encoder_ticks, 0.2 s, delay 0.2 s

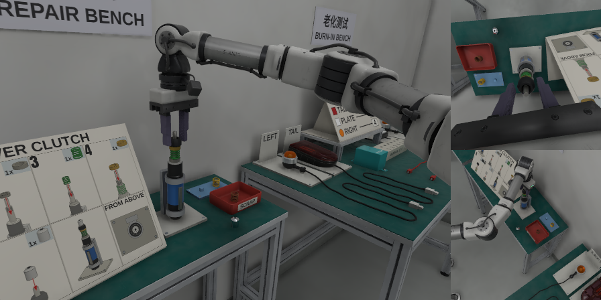R joints 20 98 -84 68 -85 98 -157, 848 158 979, 1 0 -100, -45 89 -1, 41. Torso joints 619. Camera 155 354 1204, 85 -41 -33, -42 -91 4
2273,3158,1087,2825,1076,3161,257,41,619

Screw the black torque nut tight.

2273,3158,1086,2824,1076,3162,254,1,619
